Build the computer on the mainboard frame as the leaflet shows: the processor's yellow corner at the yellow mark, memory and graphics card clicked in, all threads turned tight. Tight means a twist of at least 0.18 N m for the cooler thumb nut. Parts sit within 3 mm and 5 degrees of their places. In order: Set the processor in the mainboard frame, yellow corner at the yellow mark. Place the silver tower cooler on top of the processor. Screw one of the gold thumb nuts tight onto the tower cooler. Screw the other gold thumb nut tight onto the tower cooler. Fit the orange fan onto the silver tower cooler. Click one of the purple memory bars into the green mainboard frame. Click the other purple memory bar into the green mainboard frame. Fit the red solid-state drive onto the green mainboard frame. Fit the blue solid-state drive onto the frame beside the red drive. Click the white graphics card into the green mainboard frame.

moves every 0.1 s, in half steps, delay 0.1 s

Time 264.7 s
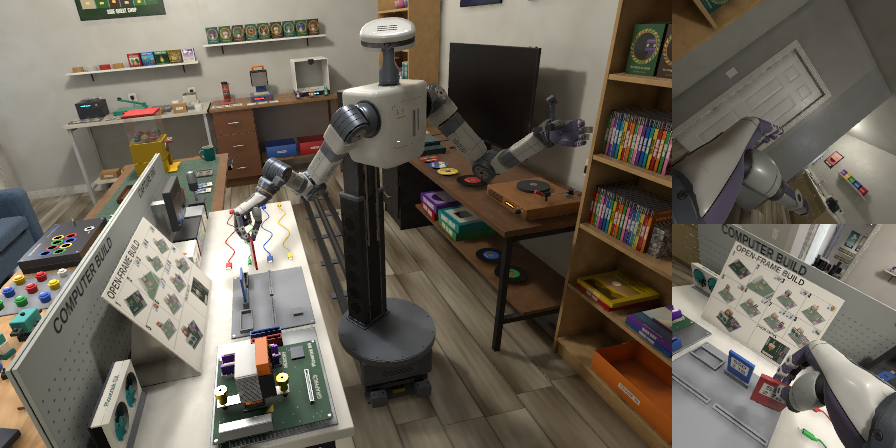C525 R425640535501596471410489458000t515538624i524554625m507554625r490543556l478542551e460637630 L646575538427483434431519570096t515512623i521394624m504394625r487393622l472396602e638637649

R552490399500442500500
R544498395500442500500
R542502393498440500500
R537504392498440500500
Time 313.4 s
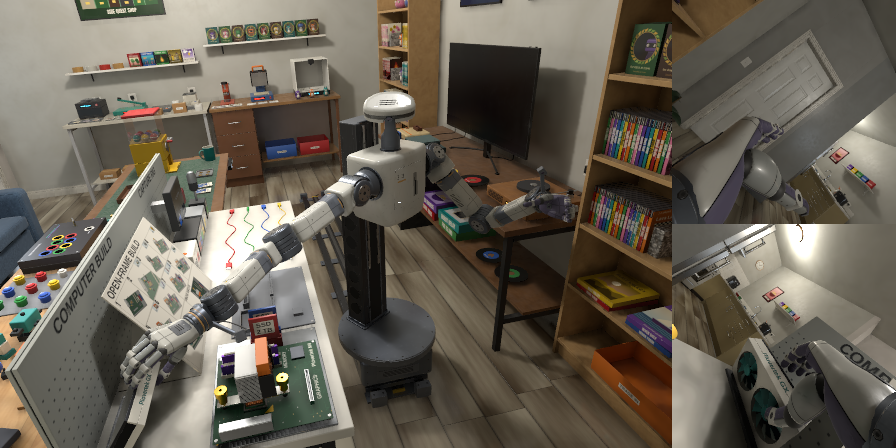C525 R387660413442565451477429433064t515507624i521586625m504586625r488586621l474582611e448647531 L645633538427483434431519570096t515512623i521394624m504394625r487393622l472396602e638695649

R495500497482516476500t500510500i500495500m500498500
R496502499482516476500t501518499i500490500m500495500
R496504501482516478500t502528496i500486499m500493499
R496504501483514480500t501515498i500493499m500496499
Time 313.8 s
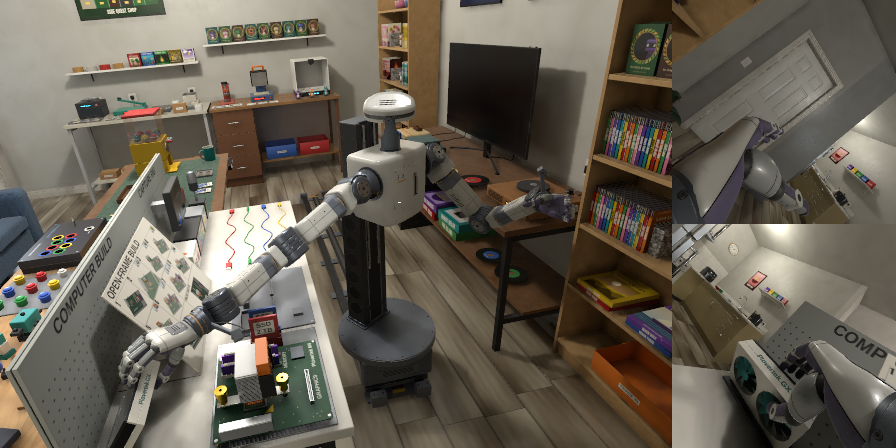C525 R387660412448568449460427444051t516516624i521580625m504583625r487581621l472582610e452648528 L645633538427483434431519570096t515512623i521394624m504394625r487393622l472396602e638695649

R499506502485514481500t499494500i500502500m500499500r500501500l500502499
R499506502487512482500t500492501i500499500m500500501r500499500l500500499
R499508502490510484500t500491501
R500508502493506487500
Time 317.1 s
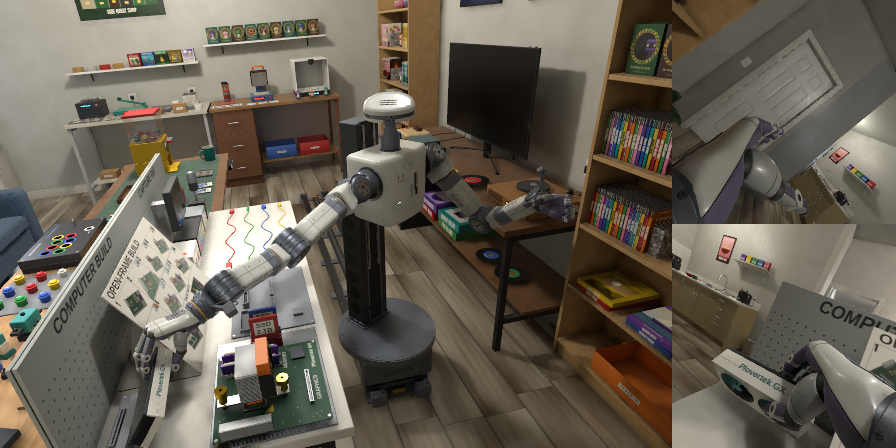C525 R392654415468579448428444459032t518511624i521559627m507557627r487553622l472550609e453647527 L645633538427483434431519570096t515512623i521394624m504394625r487393622l472396602e638695649

hold
hold
R500496502
hold
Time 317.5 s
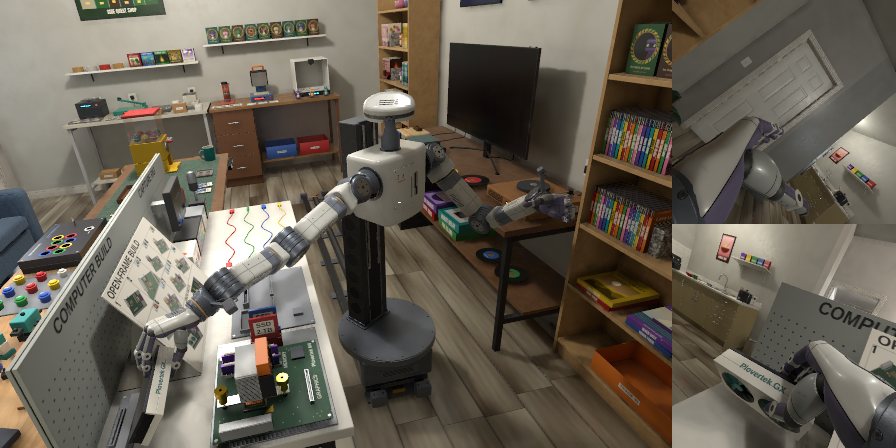C525 R392654415468579448428444459032t518511624i521559627m504556627r487553622l472549608e453647527 L645633538427483434431519570096t515512623i521394624m504394625r487393622l472396602e638695649

R500494502 L500498502
R500488500 L500492502
R500476500t501553481l502500500e500478500 L500480502e502482500
R500462502e498464500 L500468502e500466500
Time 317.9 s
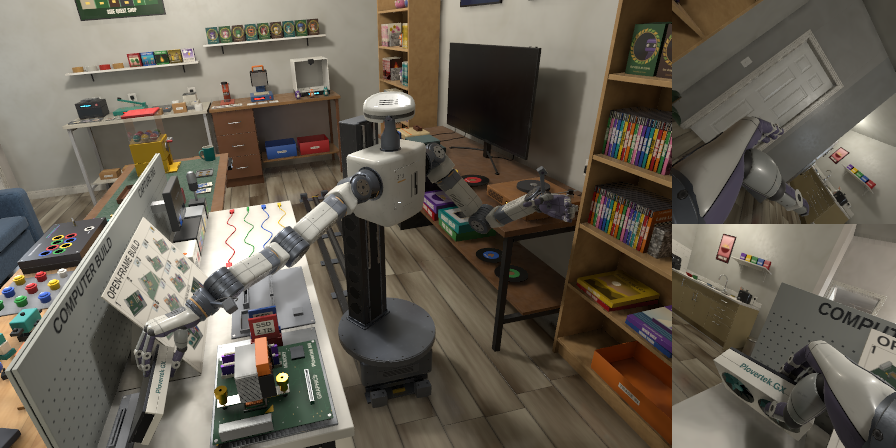C525 R392653415468579448428444459032t518511624i521559627m504556627r487553622l472549608e453646527 L645632538427483434431519570096t515512623i521394624m504394625r487393622l472396602e638694649

R500450502e500454500 L500454502e500454500
R500442502e500448498 L500446502e504450499
R502444500e500448498 L502446500e503450497
R502448500t500553481r502491496l499500500e500452500 L502452501e502452500
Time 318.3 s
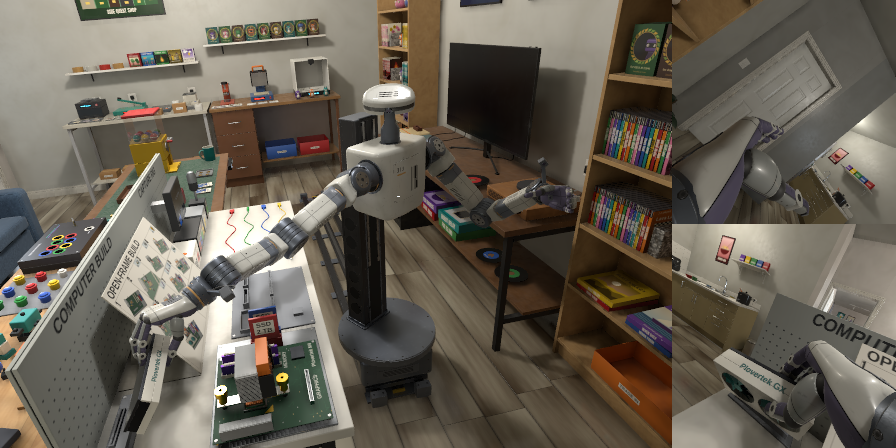C525 R392644415468579448428444459032t518511624i521559627m504556627r487553622l473550609e452636527 L645622538427483434431519570096t515512623i521394624m504394625r487393622l472396602e639684648

R500450502e500454500 L500452502e500454500
R500450502e500454500 L500452502e500454500
R500450502e500452500 L500454502e500454500
R500452502l502499500e500454500 L502456501e500454500
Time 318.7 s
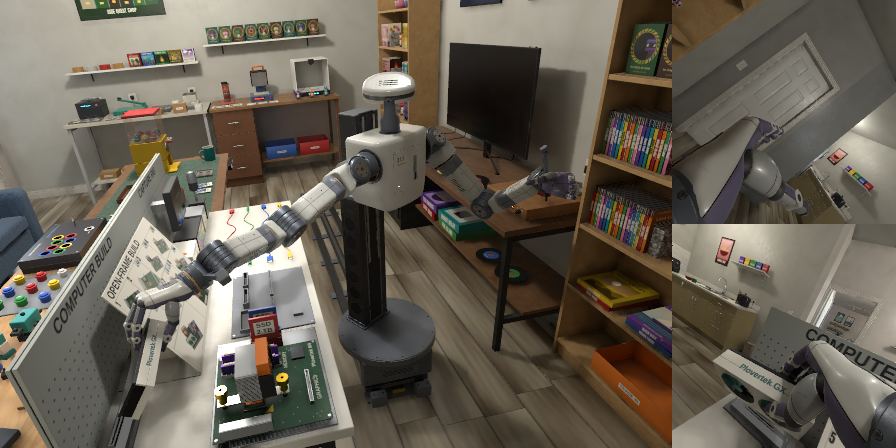C525 R392635415468579448428444459032t517511624i521559627m504556627r487553622l472550609e452629527 L645614538427483434431519570096t515512623i521394624m504394625r487393622l472396602e639677648

R500450502e500454500 L500454500e500454500
R502452500e500454500 L500454500e500454500
R502452500e500452500 L500456502e500456500
R500452502e500454500 L502456501e500456500
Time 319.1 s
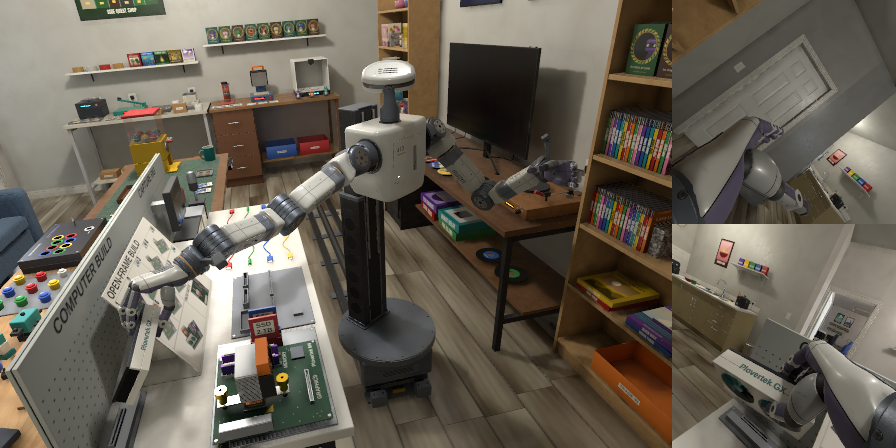C525 R392625415468579448428444459032t517511624i521559627m504556627r487553622l473550609e452617527 L645603538427483434431519570096t515512623i521394624m504394625r487393622l472396602e639665649

R500450502e500454500 L502454501e500454500
R500454502t500553481i498468484l500499500e500456500 L500458502e498456500
R500466502e500462500 L500468502e495462503
R500476500e502474500 L500480500e495474503
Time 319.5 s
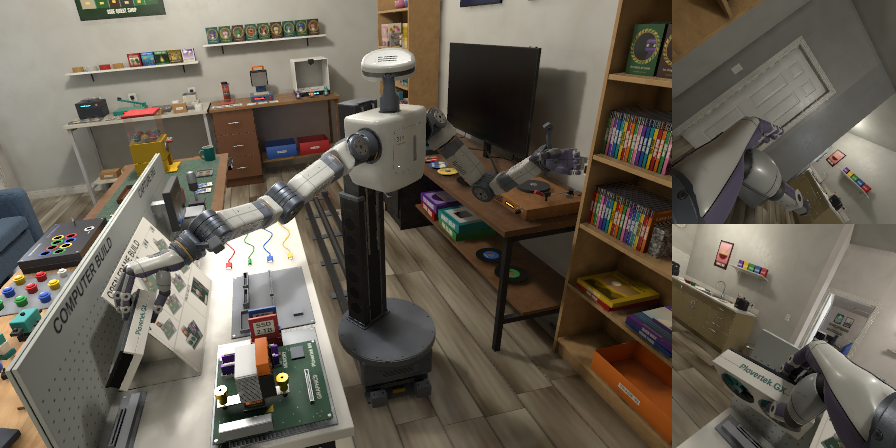C525 R392616415468579448428444459032t516511624i521559627m504556627r487553622l472550610e452609527 L645595538427483434431519570096t515512623i521394624m504394625r487393622l472396602e638656649

R502490500
hold
hold
hold
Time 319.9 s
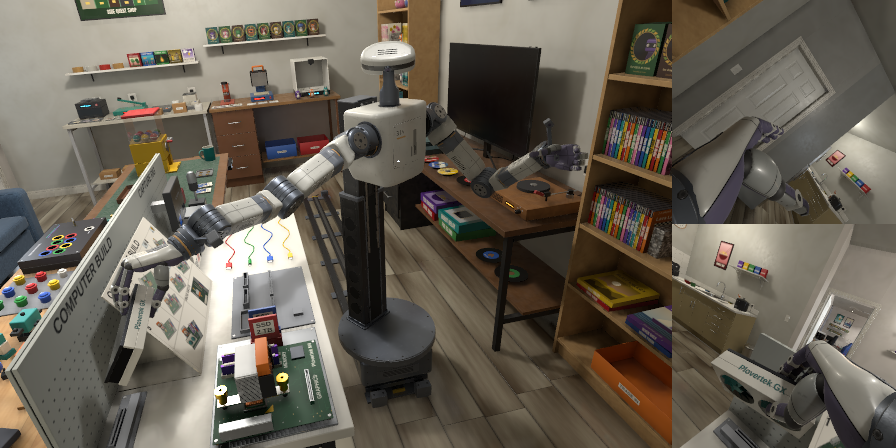C525 R392615415468579448428444459032t516511624i522559627m504556627r487553622l472551610e453608527 L645593538427483434431519570096t515512623i521394624m504394625r487393622l472396602e638655649

hold
R524492506500500498500
R550492510499500496500
R578492516500500492500
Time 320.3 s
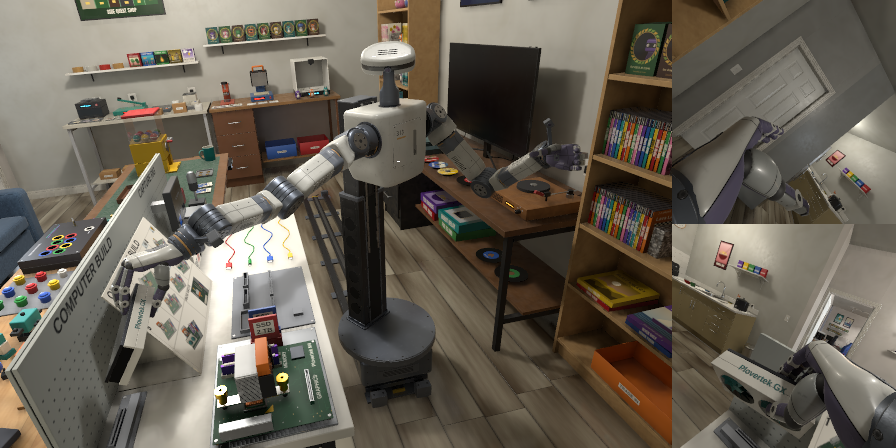C525 R395614415469579447428445459032t516511624i522559627m504556627r487553622l472551610e452611529 L645593538427483434431519570096t515512623i521394624m504394625r487393622l472396602e638655649

R595490520501502485500
R609486523502502481500
R614486522501502479500
R614488522501502479500e519524495
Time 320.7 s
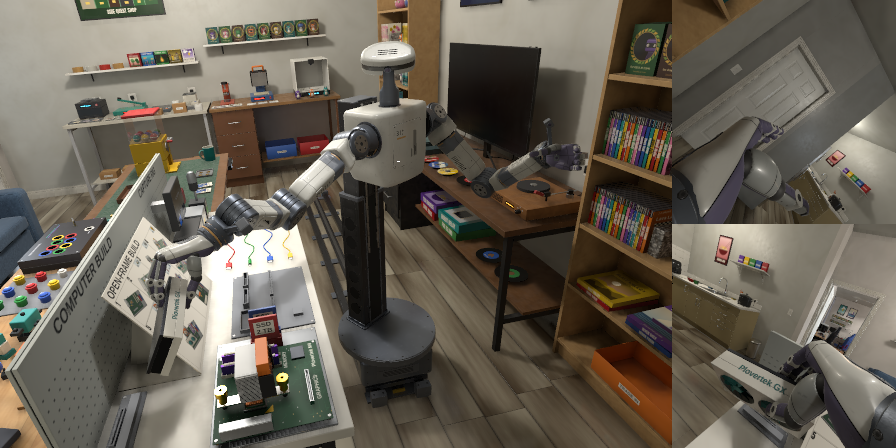C525 R415613419476582448422452460032t516511624i522559627m504556627r487553622l472551610e455621530 L645593538427483434431519570096t515512623i521394624m504394625r487393622l472396602e638655649

R616490521501502479500e519518493
R614494522501502477500
R614500522501502477500
R614514522501502477500
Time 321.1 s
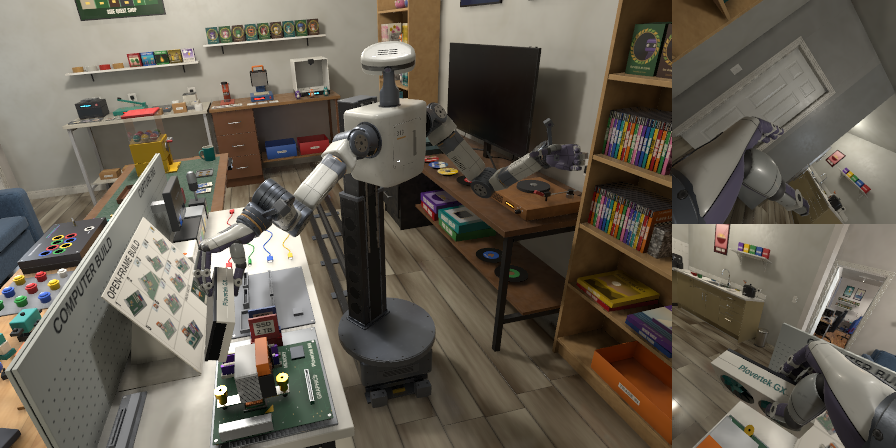C525 R438612424488585449415465461032t516511624i522559627m504556627r487553622l472551610e460625528 L645593538427483434431519570096t515512623i521394624m504394625r487393622l472396602e638655649

R610528521501502477500
R601548517503502477500
R588566516501502477500e538546505
R571586512501502477500e531552517
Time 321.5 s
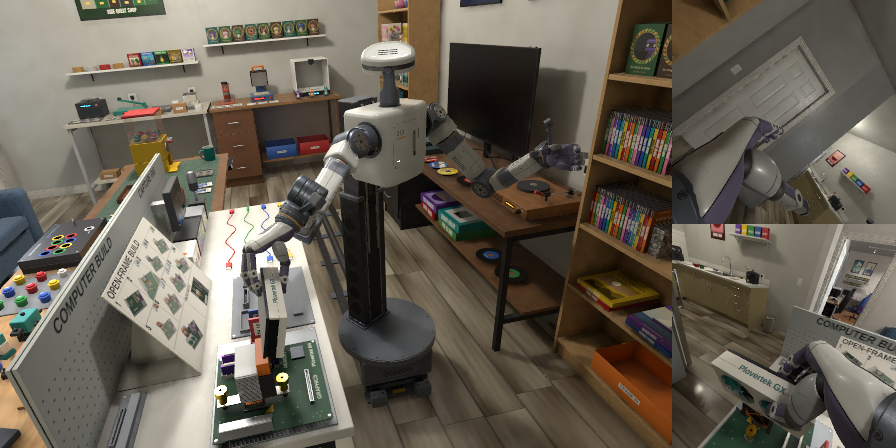C525 R459619427500587450410478462032t516511624i522559627m504556627r487553622l472551610e468633528 L645593538427483434431519570096t515512623i521394624m504394625r487393622l472396602e638655649

R552598510501502479500
R533604508502502481500
R520602505501502485500
R509586504500502490500
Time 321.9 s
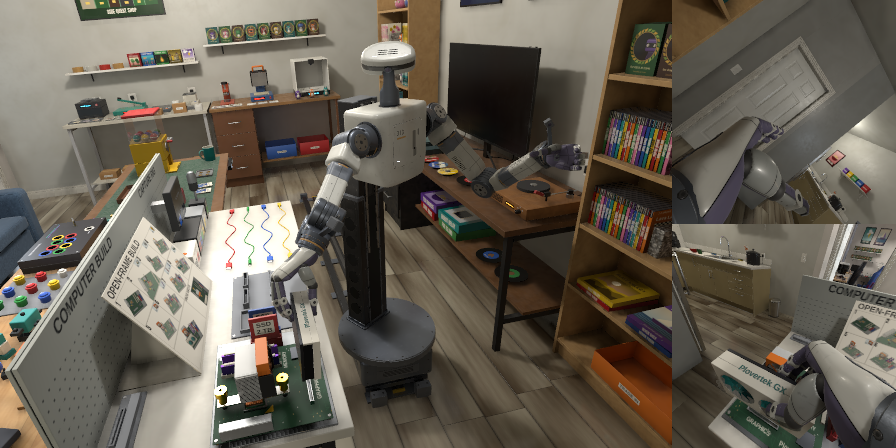C525 R469640429511586451407491463032t516511624i522559627m504556627r487553622l472551610e473645534 L645593538427483434431519570096t515512623i521394624m504394625r487393622l472396602e638655649

R504560501
R500530502
hold
hold
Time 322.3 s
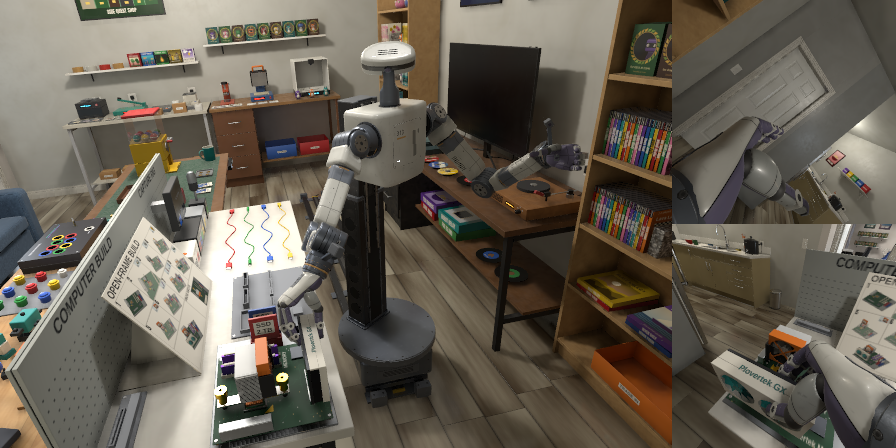C525 R470651429514586451407494464032t516511624i522559627m504556627r487553622l472551610e475648537 L645593538427483434431519570096t515512623i521394624m504394625r487393622l472396602e638655649

R500496502
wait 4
R500494502t502553481m501480488r502490495
hold
hold
hold
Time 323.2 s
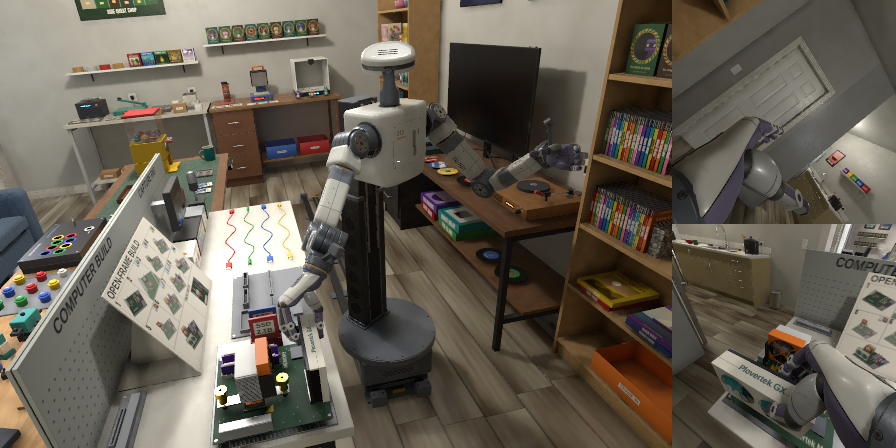C525 R470651430513586451407494464032t516511624i522559627m503556627r487553622l472551610e475648537 L645593538427483434431519570096t515512623i521394624m504394625r487393622l472396602e638655649

R500506498498500500500
R500514498496498501500
R501520498e494506510
R500518500
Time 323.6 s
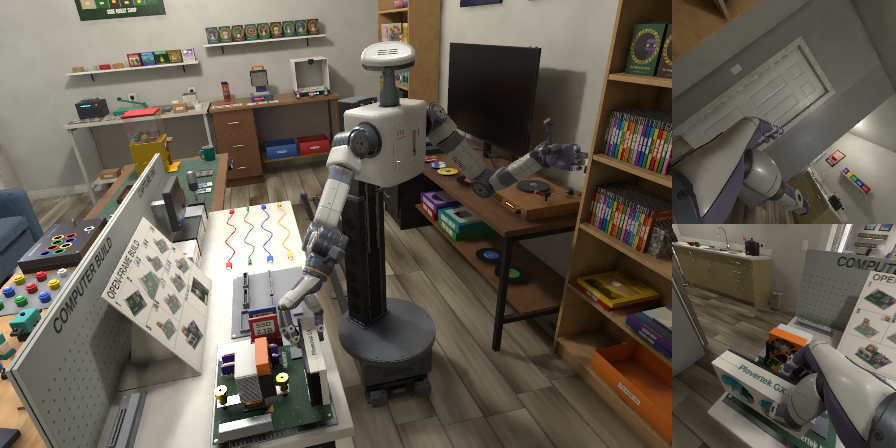C525 R470653429513586450407493463032t516511624i522559627m503556627r488553622l472551610e475649537 L646593538427483434431519570096t515512623i521394624m504394625r487393622l472396602e638655649

R500516500
R500516502
R500510502500500498500 L500500502
hold
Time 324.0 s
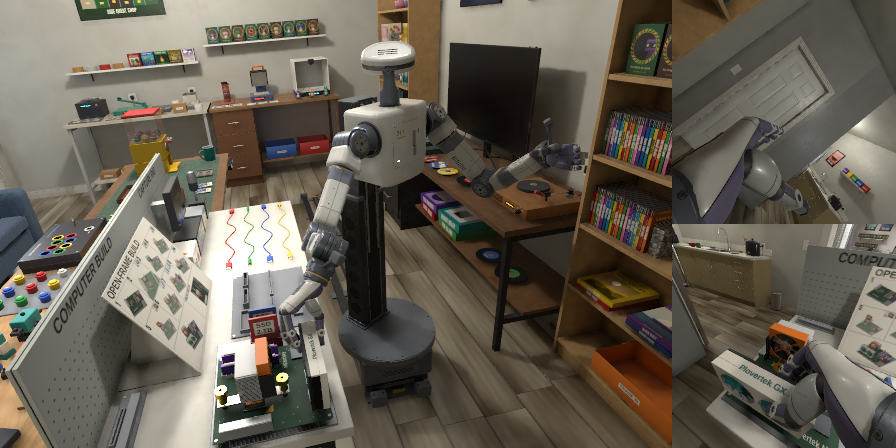C525 R470656429514585449407493463032t516511624i522559627m503556626r488553622l472550610e474650539 L646593538427483434431519570096t515512623i521394624m504394625r487393622l472396602e638655649

hold
hold
hold
R501504496504500501500
R501504494506500501500
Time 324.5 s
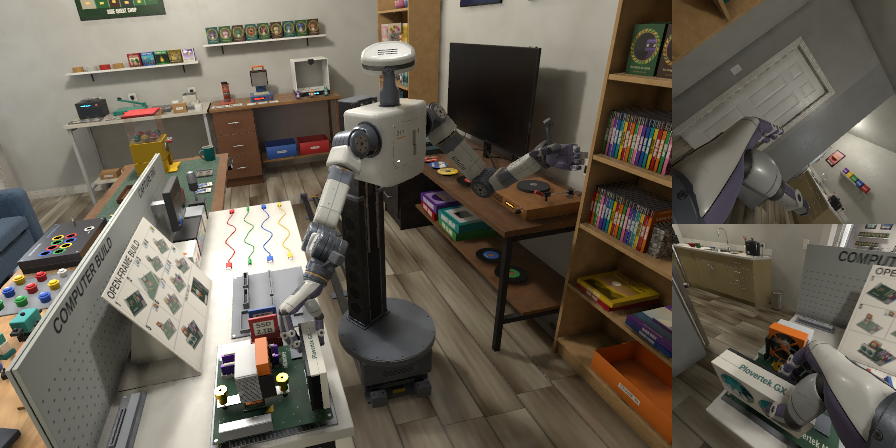C525 R470656429514585450407493463032t516511624i522559627m503556626r488553622l472550610e474650539 L645593538427483434431519570096t515512623i521394624m504394625r487393622l472396602e638655649

R500504492506500501500
R501504494506500501500
hold
R501506496504500501500
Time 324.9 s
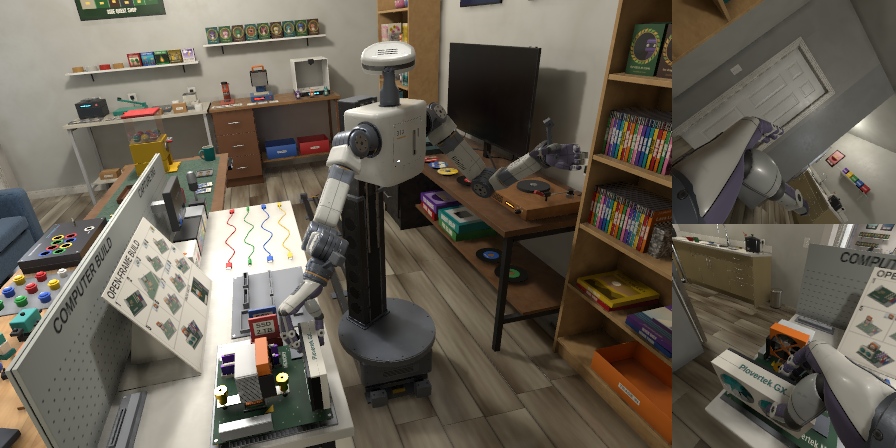C525 R470655429513587452407494463032t516511624i522559627m503556626r488553622l472550610e475649537 L646593538427483434431519570096t515512623i521394624m504394625r487393622l472396602e638655649

R501508498
hold
hold
R499504506491500498500
R499502513483500496500
